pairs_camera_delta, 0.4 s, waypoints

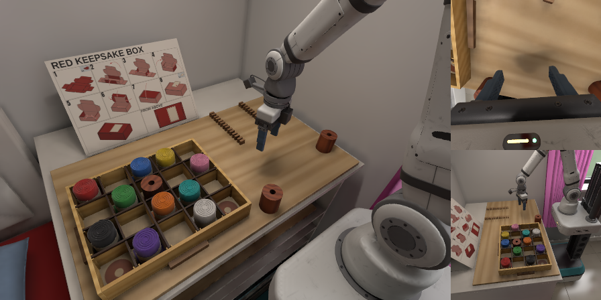R 122 -33 716, -5 74 67, 58 -53 62, 76. Base. Camera 593, 5 -73 -68

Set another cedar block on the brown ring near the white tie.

position x=+134 y=-35 z=+48 rotation rx=+0.0 ry=+5.0 rz=+4.3 | base forward=+0 left=+0 turn_left=+0.0
